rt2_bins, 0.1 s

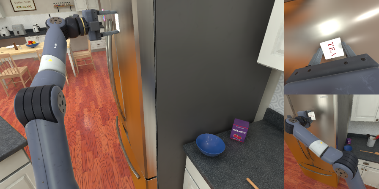R 639 130 602, 81 -59 0, 0 0 100, 66. Camera -21 -292 696, 78 37 -50, 40 -91 -6

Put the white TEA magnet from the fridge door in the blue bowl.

0 122 129 126 130 128 128 128
